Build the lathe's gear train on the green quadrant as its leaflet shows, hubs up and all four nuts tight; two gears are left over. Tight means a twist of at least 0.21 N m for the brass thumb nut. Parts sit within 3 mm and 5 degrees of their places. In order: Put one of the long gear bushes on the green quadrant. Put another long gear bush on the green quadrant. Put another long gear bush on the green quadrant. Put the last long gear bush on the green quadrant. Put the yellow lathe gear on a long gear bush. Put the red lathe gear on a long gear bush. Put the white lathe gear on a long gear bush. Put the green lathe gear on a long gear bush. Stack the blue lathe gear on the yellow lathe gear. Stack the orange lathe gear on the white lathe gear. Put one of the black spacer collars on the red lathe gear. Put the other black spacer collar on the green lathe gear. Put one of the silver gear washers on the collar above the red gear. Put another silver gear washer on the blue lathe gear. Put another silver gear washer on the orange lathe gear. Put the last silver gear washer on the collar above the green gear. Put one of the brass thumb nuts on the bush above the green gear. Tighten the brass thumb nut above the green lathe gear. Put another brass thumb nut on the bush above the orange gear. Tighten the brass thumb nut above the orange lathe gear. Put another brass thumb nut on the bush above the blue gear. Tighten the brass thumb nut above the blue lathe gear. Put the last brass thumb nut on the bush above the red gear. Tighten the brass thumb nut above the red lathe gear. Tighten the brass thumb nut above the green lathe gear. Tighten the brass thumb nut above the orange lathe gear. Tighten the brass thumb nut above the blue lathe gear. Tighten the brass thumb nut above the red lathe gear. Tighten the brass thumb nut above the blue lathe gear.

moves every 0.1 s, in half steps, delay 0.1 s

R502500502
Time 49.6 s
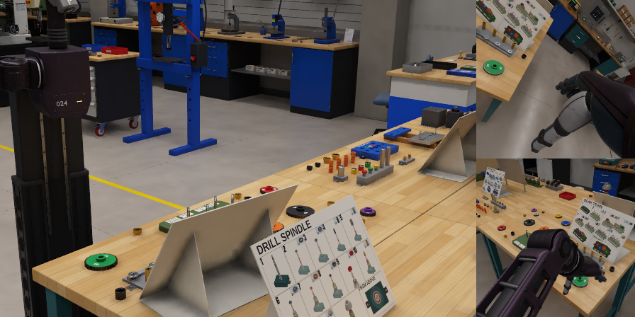C516 R327601659500600500562500422081t513490603i518589604m503590605r489590602l476588586e252569706

hold
Ri501500500r500491501l500498501
Rm501500500r500464495l502480506
Ri502500500m502500500r502446473l505455497
Rr502457456l506448473
Rr502480463l503468461
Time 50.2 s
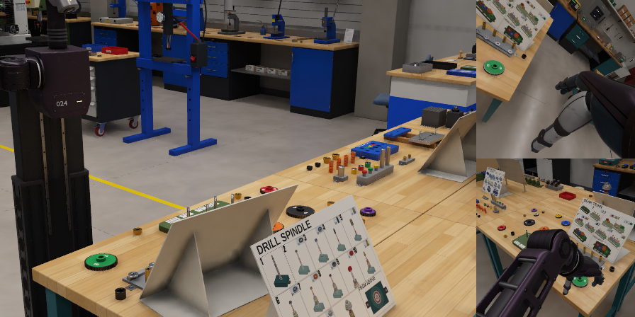C516 R327601659500600500562500422081t513490603i519589604m504590605r489553596l478566591e252569706

Rl501490471
Rl500500486
Rr500500496l501500495
R508500498
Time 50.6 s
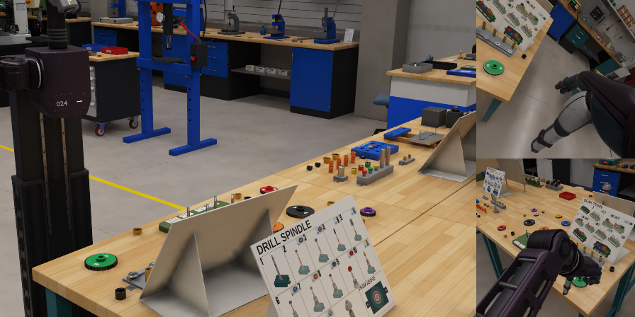C516 R327601659500600500562500422081t513489603i520589604m505590605r491533559l482533553e252569706

R522504495502498498500r500500498
R547512488502494496500r500500499
R577518482504488494500
R603522479504484494500
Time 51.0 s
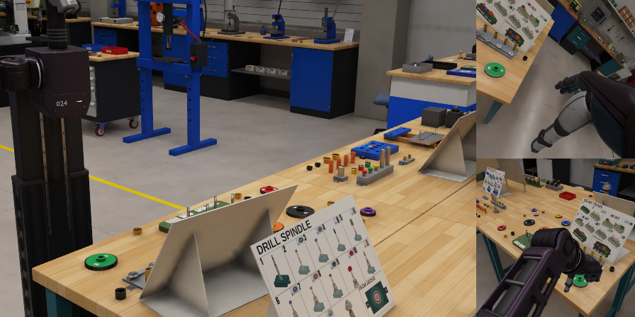C516 R331602658502600501563500423081t513489603i520589604m505590605r491533557l482533550e255569702

R619522480502484496500
R625522486500482500500
R620518494498482502500
R604514501494484504500
